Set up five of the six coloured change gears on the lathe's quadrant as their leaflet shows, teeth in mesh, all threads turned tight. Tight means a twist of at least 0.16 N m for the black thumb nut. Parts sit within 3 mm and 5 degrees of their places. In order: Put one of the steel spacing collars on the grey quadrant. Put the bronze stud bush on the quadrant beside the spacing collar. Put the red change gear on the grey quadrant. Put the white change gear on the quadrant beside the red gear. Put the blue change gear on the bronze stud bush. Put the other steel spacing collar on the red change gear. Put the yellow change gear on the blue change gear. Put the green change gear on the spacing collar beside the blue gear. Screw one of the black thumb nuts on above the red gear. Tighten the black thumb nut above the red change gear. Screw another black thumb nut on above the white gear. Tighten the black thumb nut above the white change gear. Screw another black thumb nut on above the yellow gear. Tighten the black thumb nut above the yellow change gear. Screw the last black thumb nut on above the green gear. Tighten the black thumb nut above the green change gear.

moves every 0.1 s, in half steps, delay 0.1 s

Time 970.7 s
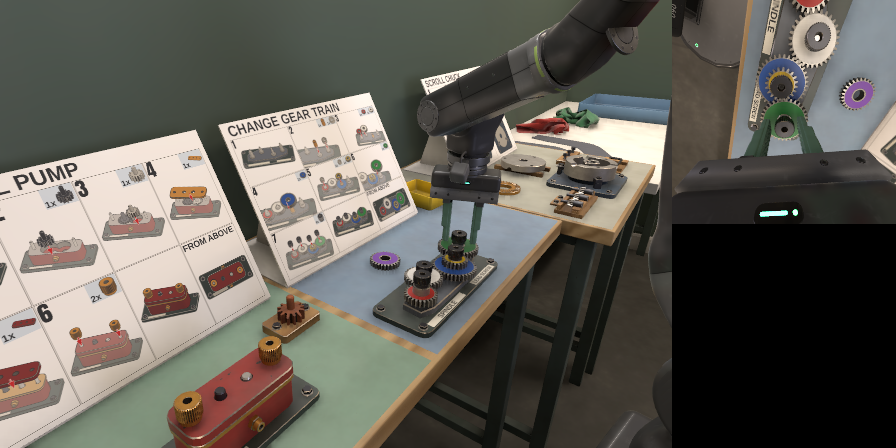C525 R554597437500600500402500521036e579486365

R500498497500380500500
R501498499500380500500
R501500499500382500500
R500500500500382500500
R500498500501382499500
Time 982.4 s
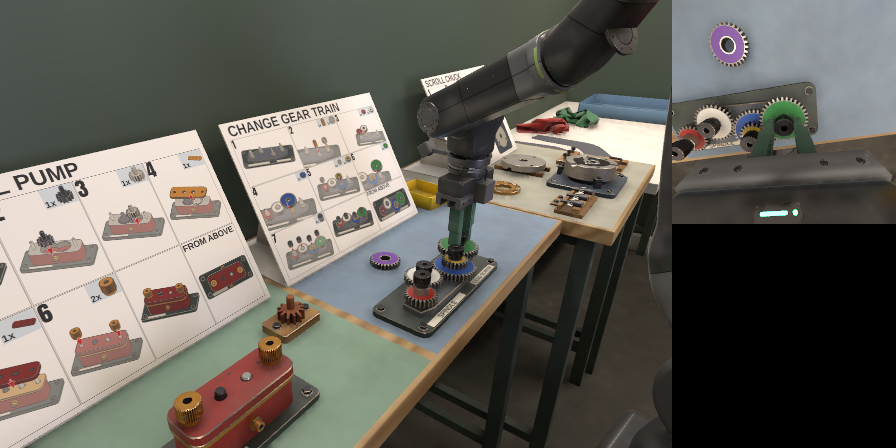C525 R555598437500600500571500570026e579486366

hold
hold
hold
R501500499500474500500
R501500499500428500500
R501500499500398500500
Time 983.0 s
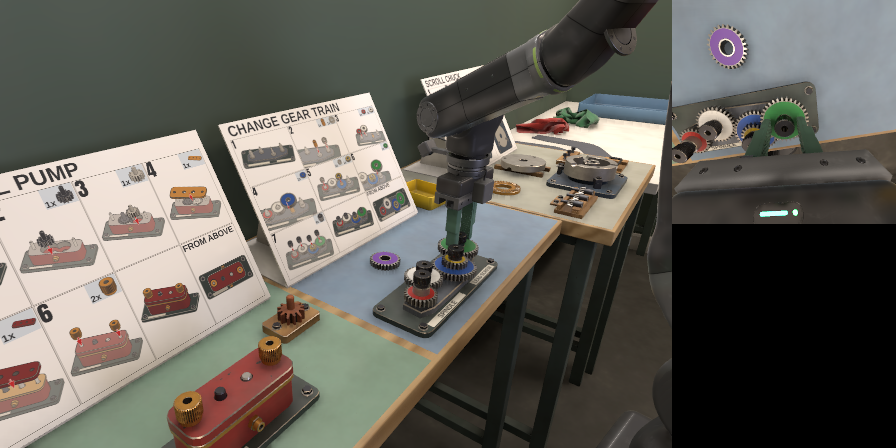C525 R554598437500600500567500574036e579486366

R500498497500390500500
R500498497500388500500
R501498499500386500500
R501500499500386500500
R501500499500388500500
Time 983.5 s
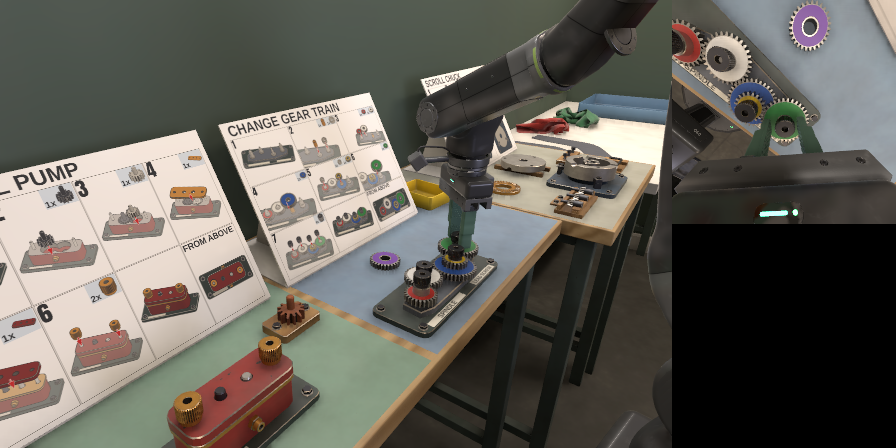C525 R554598437500600500472500596036e579486366

R501498499500388500500
R501498499500388500500
R499498499500414500464
R499500499500458500500
hold
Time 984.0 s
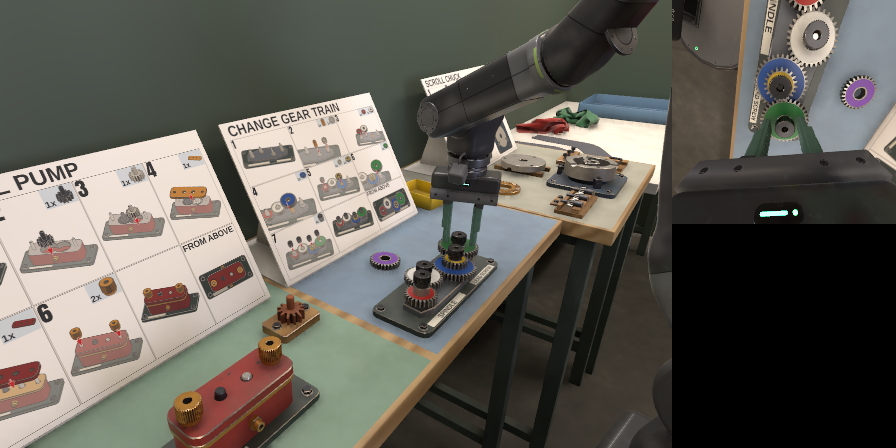C525 R554598437500600500404500529036e579486366

hold
R501498499
hold
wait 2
R501498499500544500500
R501498499500588500500
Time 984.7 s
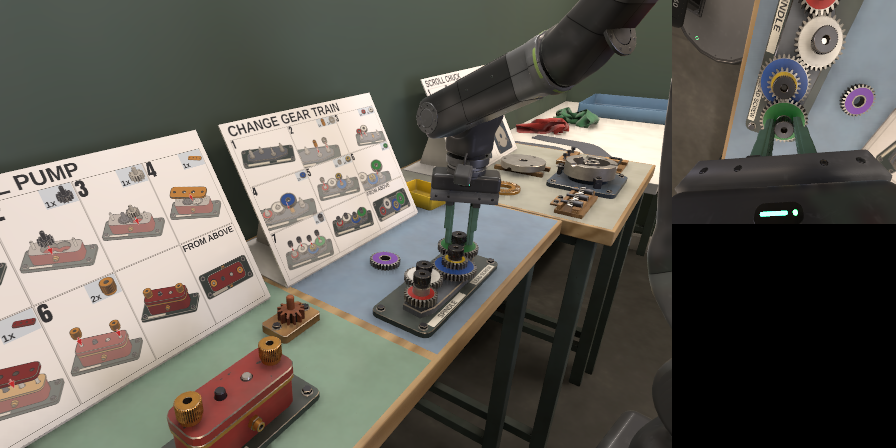C525 R554598437500600500403500524026e579486366

R501498499500604500500
R503498497500604500500
R503498497500604500500
R503498497500600500500
R503498497500582500500
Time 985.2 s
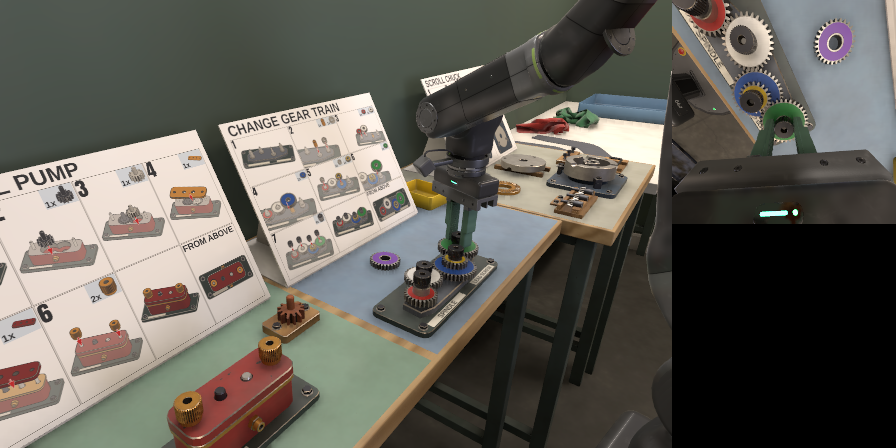C525 R554598438500600500460500592026e579486366

R503498497500564500500
R501498496500556500500
R501498496500554500500
R501498496500554500500
R501498496500552500500
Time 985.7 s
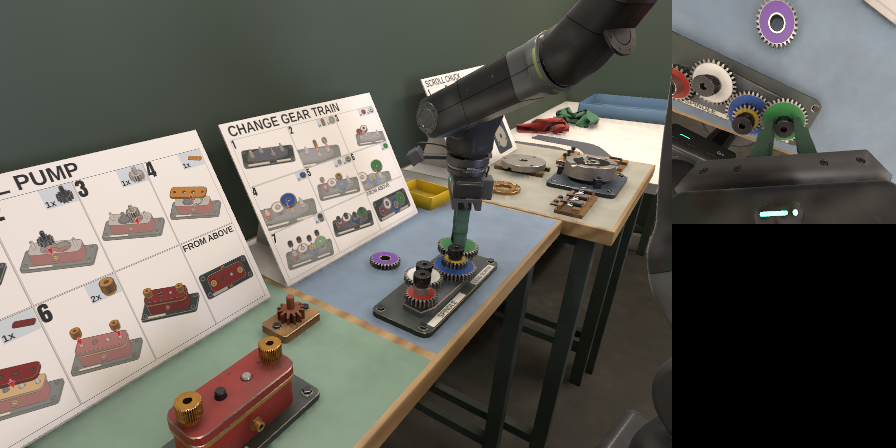C525 R554598438500600500521500598026e579486366

R501498496500534500500
hold
hold
R500498497500516500500
R500498497500532500500
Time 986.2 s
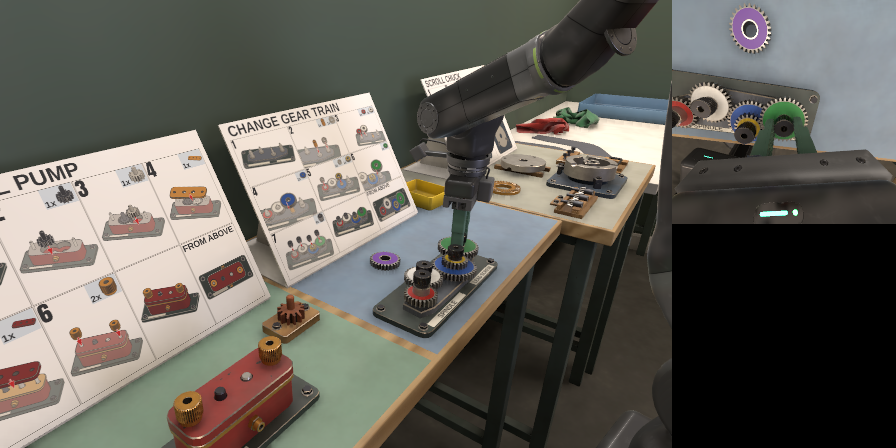C525 R555598438500600500544500590026e579486366

R500498497500538500500
R500498497500534500500
R500498497500522500500
hold
hold
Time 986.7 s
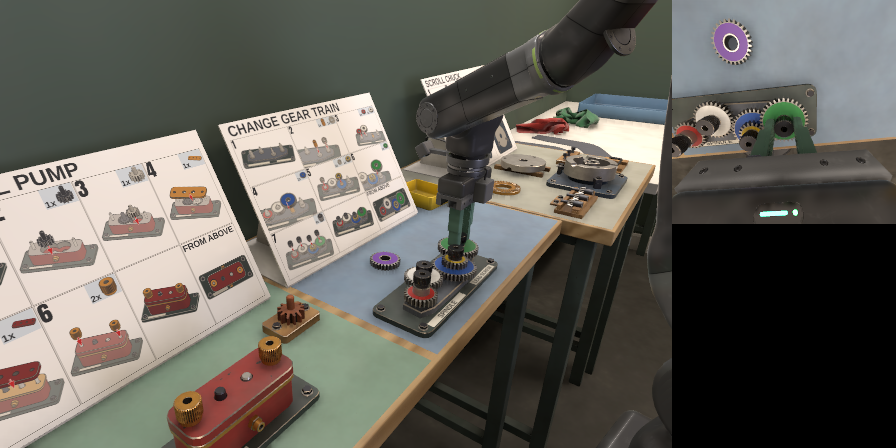C525 R554598438500600500566500576026e579486366

R501498496500504500517
hold
hold
hold
hold
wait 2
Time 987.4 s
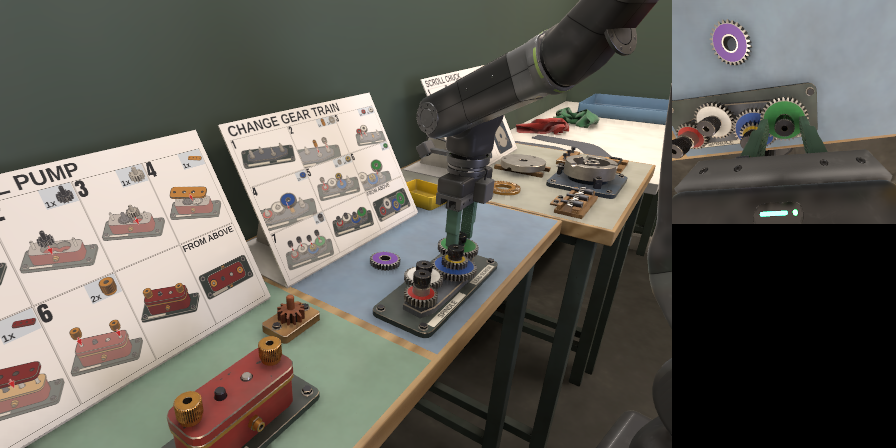C525 R554598437500600500567500574042e579486366

hold
R501494499
R501486499501500501500
R501474493506500505500
R500460486510500512500
R502446472522500523500
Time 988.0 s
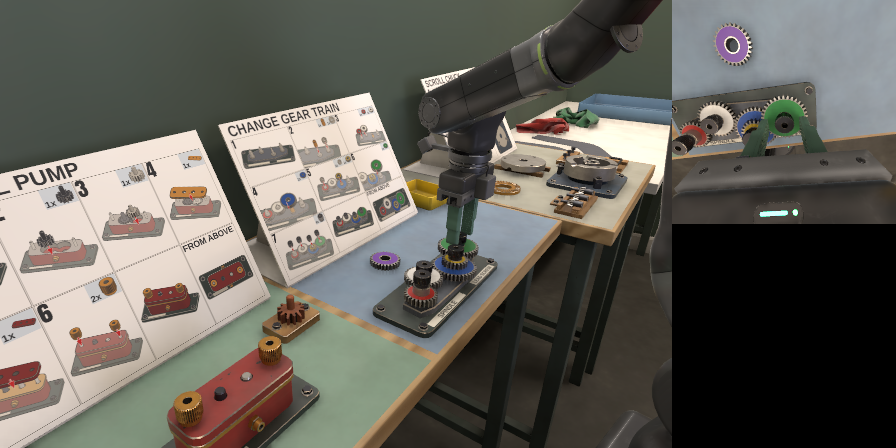C525 R554595437499600502567500574042e581485363

R503438459532500536540
R503436450538500541540
R503442453538500541540
R502458463528500532540
R502474477518500519540
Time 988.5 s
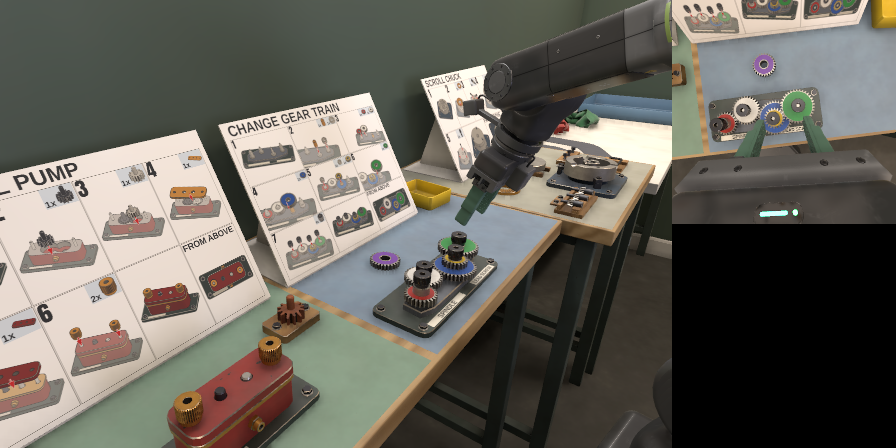C525 R555579427468590530567500574064e599480333

R500490492509500508528
hold
hold
hold
hold
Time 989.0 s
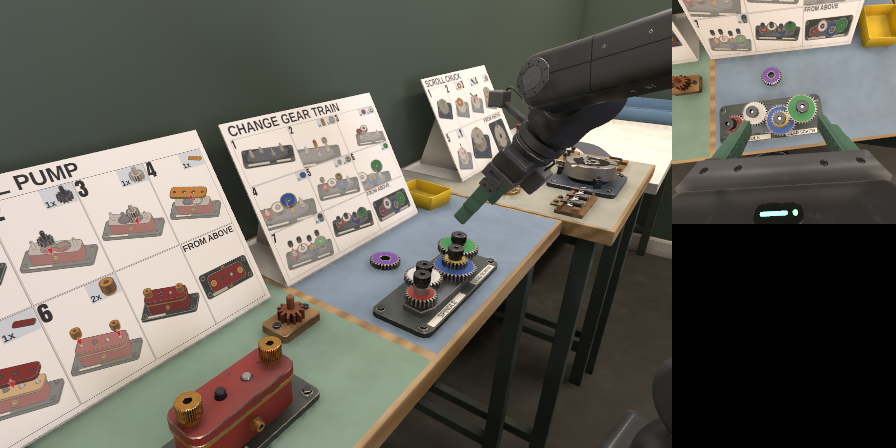C525 R555576424460584537567500574104e604480325

hold
hold
hold
R499500501
hold
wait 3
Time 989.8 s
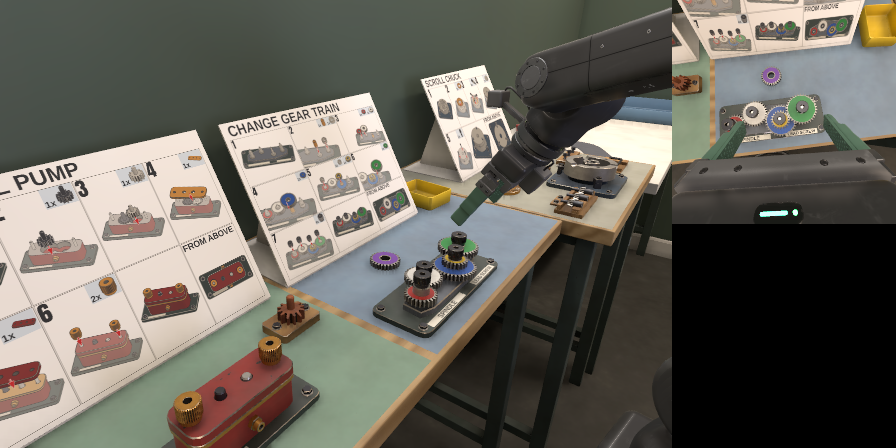C525 R555576424460584537567500574110e603480326

hold
hold
hold
hold
hold
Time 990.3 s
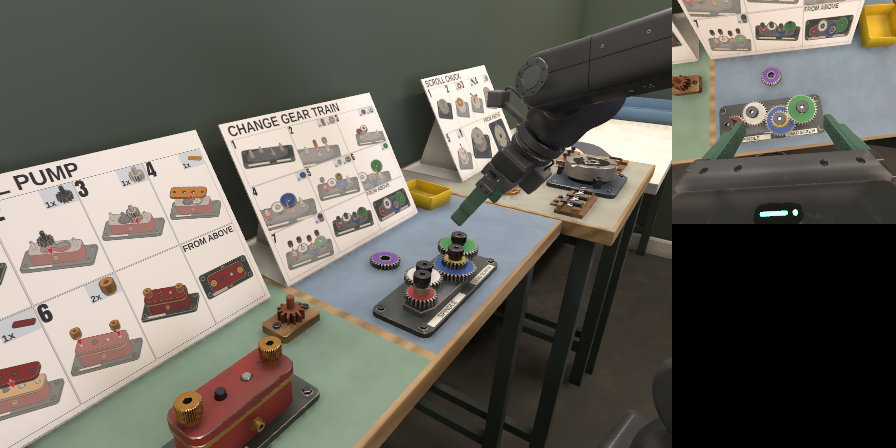C525 R555576424460584537567500574110e603480326

done
